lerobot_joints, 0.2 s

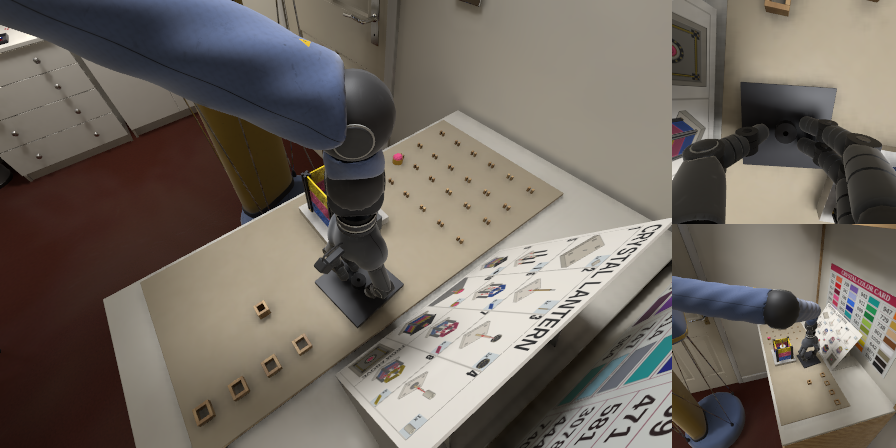R joints 86 49 -116 86 -61 -1 -41, 781 -442 920, 0 0 -100, -98 20 0, 38, tips 0 -31 177, 15 29 178, -15 29 178. Torso joints 928. Base. Camera 952 -676 1472, -41 45 -79, 80 60 -7
{"j1.pos": 86.2, "j2.pos": 49.3, "j3.pos": -116.0, "j4.pos": 86.5, "j5.pos": -60.7, "j6.pos": -1.3, "j7.pos": -40.7, "grip.pos": 25, "thumb_x.pos": 0.0, "thumb_y.pos": -31.4, "thumb_z.pos": 176.9, "index_x.pos": 15.2, "index_y.pos": 29.1, "index_z.pos": 177.9, "middle_x.pos": -15.2, "middle_y.pos": 29.3, "middle_z.pos": 178.0, "t1.pos": 927.8, "forward.pos": 0.0, "left.pos": 0.0, "turn_left.pos": 0.0}

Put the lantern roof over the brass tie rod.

{"j1.pos": 86.1, "j2.pos": 49.2, "j3.pos": -116.1, "j4.pos": 86.4, "j5.pos": -60.7, "j6.pos": -1.1, "j7.pos": -40.8, "grip.pos": 18, "thumb_x.pos": 0.0, "thumb_y.pos": -25.4, "thumb_z.pos": 176.9, "index_x.pos": 15.2, "index_y.pos": 24.1, "index_z.pos": 177.9, "middle_x.pos": -15.2, "middle_y.pos": 24.3, "middle_z.pos": 178.0, "t1.pos": 927.6, "forward.pos": 0.0, "left.pos": 0.0, "turn_left.pos": 0.0}
